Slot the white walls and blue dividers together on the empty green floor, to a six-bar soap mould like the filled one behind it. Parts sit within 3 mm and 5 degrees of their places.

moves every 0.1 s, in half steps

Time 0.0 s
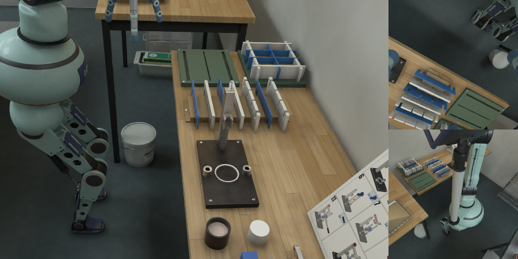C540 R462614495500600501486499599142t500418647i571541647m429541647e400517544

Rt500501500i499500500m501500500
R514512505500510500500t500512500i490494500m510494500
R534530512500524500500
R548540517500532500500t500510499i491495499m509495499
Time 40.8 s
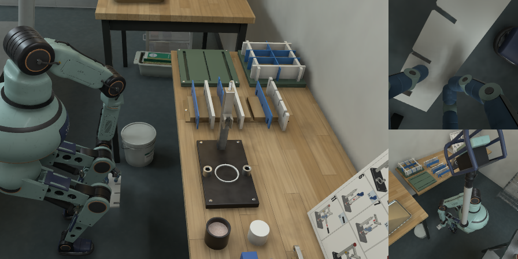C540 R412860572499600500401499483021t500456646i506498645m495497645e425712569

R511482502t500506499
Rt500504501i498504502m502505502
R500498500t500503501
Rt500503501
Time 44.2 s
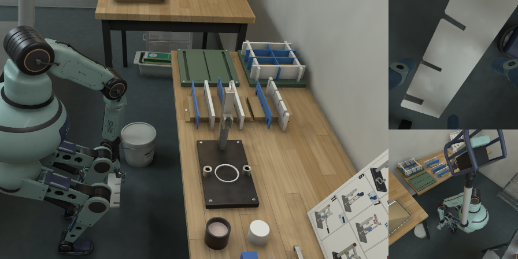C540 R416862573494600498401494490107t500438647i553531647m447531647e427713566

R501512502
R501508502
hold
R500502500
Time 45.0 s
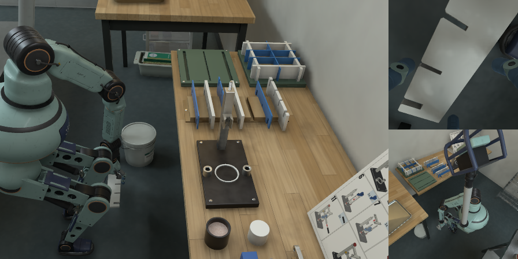C540 R416864573494600498401494490107t500438647i553531647m447531647e425715565

hold
hold
Rt500497500i497498500m504498500
Ri497498500m504498500
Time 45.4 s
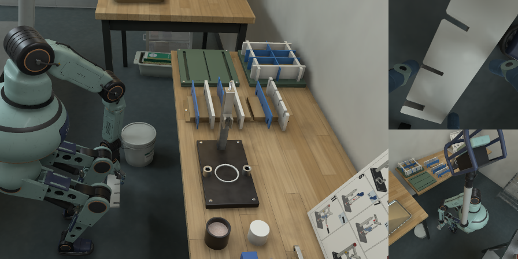C540 R416864573494600498401494490098t500442647i550529647m452528647e425716565

Ri497498500m504498500
Ri496498500m504498500
Rm504498500
Ri496498500m504497500
Ri496498500m504497500
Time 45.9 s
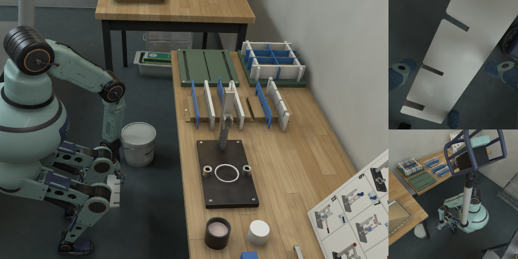C540 R416864573494600498401494490092t500440647i545526647m457525647e425716565

Ri496498500m504497500
Ri496498500m504497500
Ri496498500m504497500
Ri496497500m504497500
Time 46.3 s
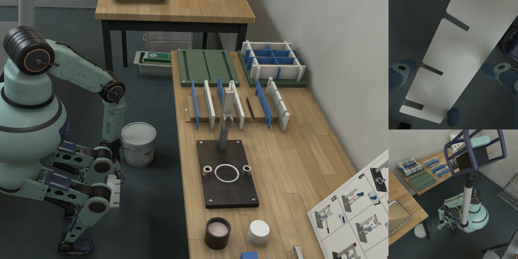C540 R416864573494600498401494490086t500440647i541524647m460523647e425716565

Ri496497500m504497500
Ri495497500m504497500
Ri495497500m505497500
Ri495497500m505497500
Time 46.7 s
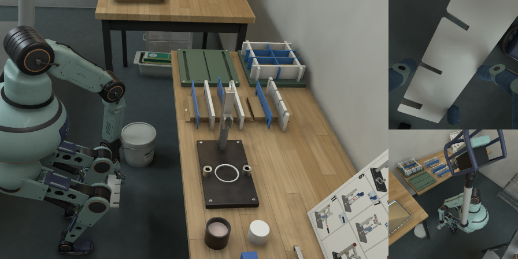C540 R416864573494600498401494490079t500440647i536521647m465521647e425716565

Ri495497500m505497500
Ri495497500m505497500
Ri495497500m505497500
Ri495497500m505496500
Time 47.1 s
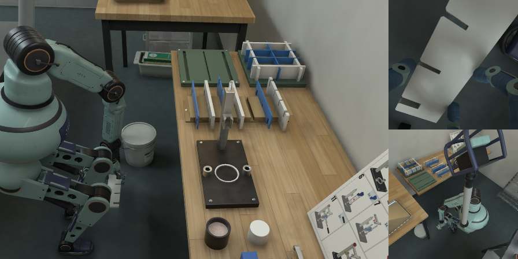C540 R416864573494600497401494490072t500440647i531519647m470518647e425716565

Ri495496499m500499499
Ri494496499
Ri495496499
Ri495496500
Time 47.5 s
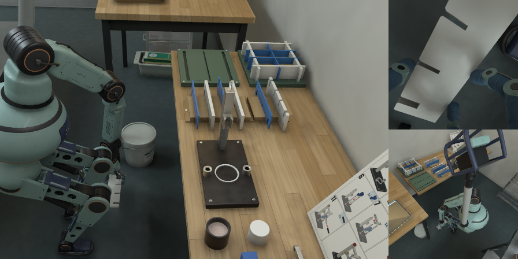C540 R416864573494600497401494490069t500439647i527517647m470517646e425716565

Ri495496500
Ri495495499
Ri494495499
Ri494494499
hold
Ri495494499
Ri494494499
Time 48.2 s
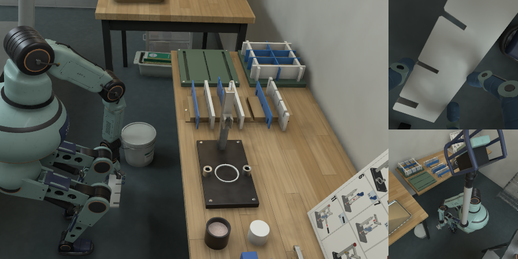C540 R416864573494600497401494490066t500438647i522516648m470517646e425716565

Ri494494499
Ri494493499
Ri494493498
Ri494492498
Ri493492498
hold
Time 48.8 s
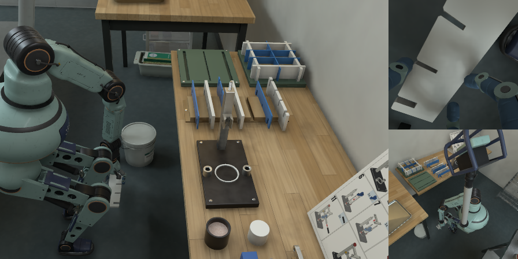C540 R416864573494600497401494490065t500437647i518514648m470517646e425716565

Ri494492498
Ri494492498
Ri494492498
Ri493492498
Ri493491498
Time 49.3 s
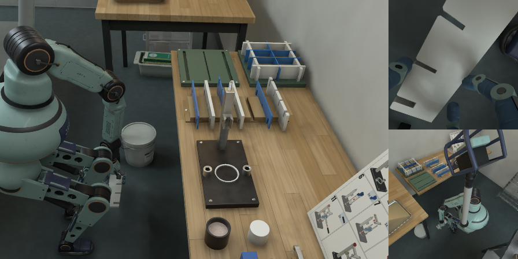C540 R416864573494600497401494490063t500436646i514513649m470517646e425716565

Ri493491498
Ri493491497
Ri492490497
hold
Ri493490497
Rt500508500i495492496m501500500
Rt500513500i490489493m507496498
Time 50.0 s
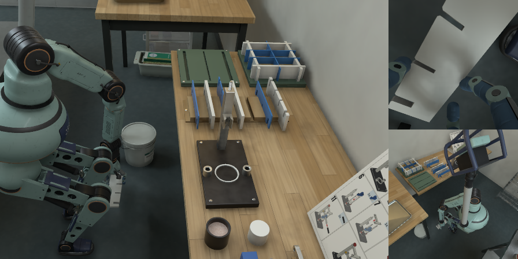C540 R416864573494600497401494490061t500435646i510512649m470517646e425715565

Rt500518500i485486490m512493496
Rt500520500i483483488m514492495
Rt500526499i480479483m516491493
Rt500528499i483479484m514492494
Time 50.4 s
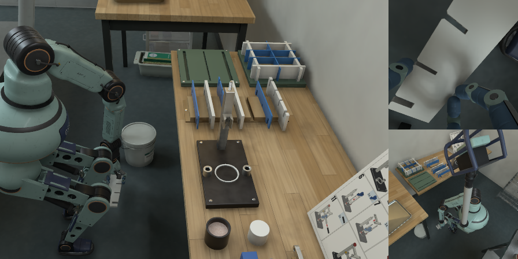C540 R416864573494600497401494490047t500438646i498512644m483511642e425715565

Rt500528498i488479486m509492495
Ri490479487m508491495
Ri490478488
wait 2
R500498500i491478488m507490495
R500496500
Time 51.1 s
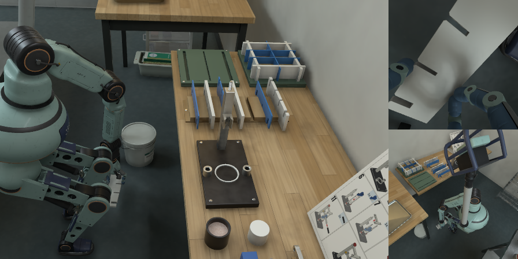C540 R416864573494600497401494490046t500438646i496512643m484512642e425715565

R500490500i492477488m507489495
R500486500
R500482500
R500478500
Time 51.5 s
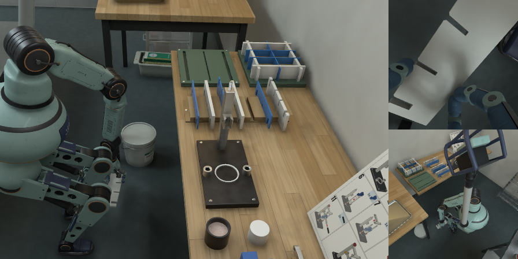C540 R416861573494600498401494490046t500438646i496512643m484511642e427713567

R500484500i493476488m506488494
R500492500
hold
Ri494476489m506488495
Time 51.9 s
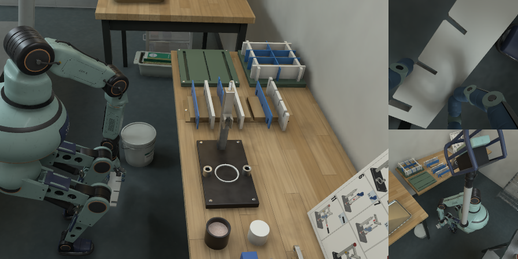C540 R416859573494600498401494490046t500438646i496511643m484511642e428711568

R499502498
R496508498
R495514496
R493516498i495476490m505487495
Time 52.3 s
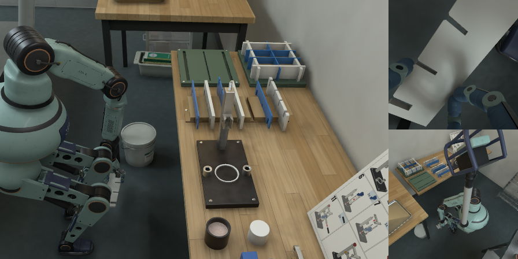C540 R415861572494600498401494490046t500438646i496511643m484511643e427712567

R494516499
R495512496
R496508498i497476490
hold
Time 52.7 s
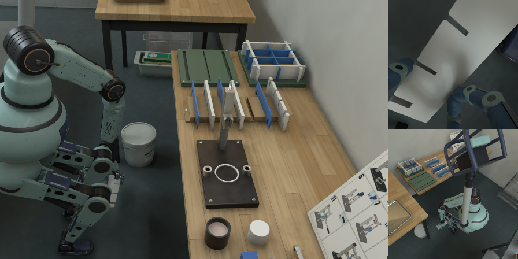C540 R414864572494600498401494490047t500438646i496511643m483511643e425715566

R500502500
hold
Ri498476491
R500502500t500521500i497483494m504491496
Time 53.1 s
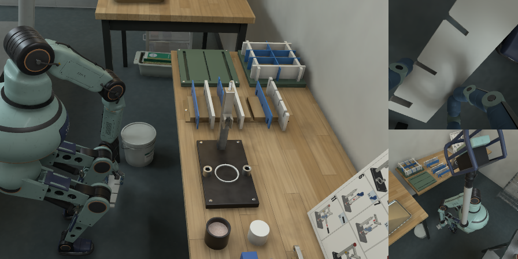C540 R414864572494600498401494490047t500438646i496511643m483511643e425715566

Rt500507501i499495499m501497499
Rt500499500i501501500m499500500
Rt500497500i503502500m497501500
Rt500495499i505502500m496502500
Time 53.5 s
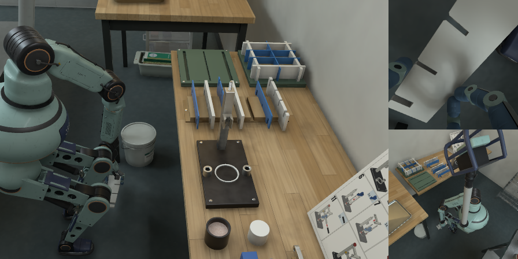C540 R414864572494600498401494490050t500435646i498512643m481511643e425715565

Rt500485499i528512502m476514503
Rt500487501i540513504m470517504
Rt500494501i545516503m474515503
Rt500504501i532511500m485508500
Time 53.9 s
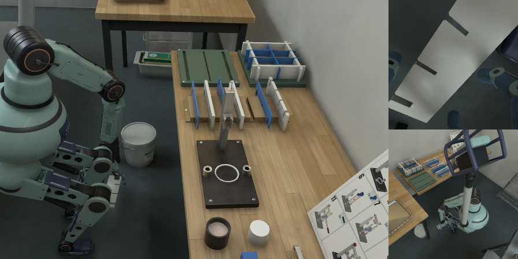C540 R414864572494600498401494490104t500423646i539527648m453528647e425715565

Rt500509500i518506499
Rt500510500i508502499
Rt500509500
Rt500509500
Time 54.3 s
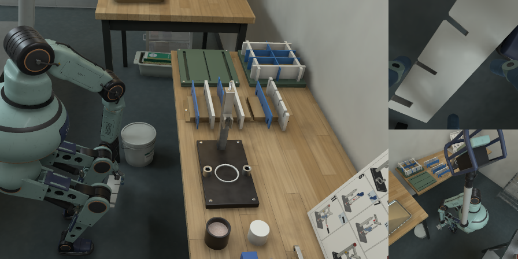C540 R414864572494600498401494490107t500435646i551530647m449530647e425715565

hold
hold
Rt500503500
hold
R501500502500502500500
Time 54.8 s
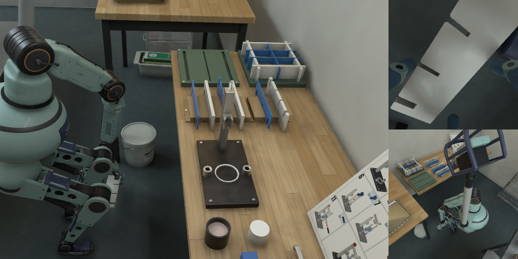C540 R414864572494600498401494490103t500440646i551530647m449530646e425715565

R506500505500508500500t500502500
R510502507500514500500
R512502506500516500500t500500501
R508502504499514498500t500499500
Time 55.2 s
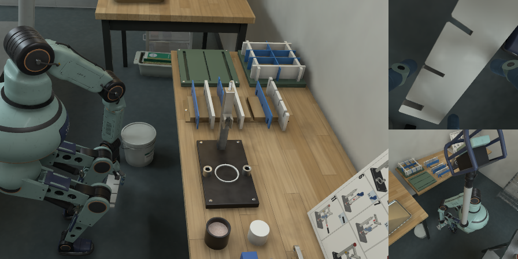C540 R416864573494600498400494499102t500441647i551530647m449530646e425716565

R505500504
R501500502500502500500
hold
hold
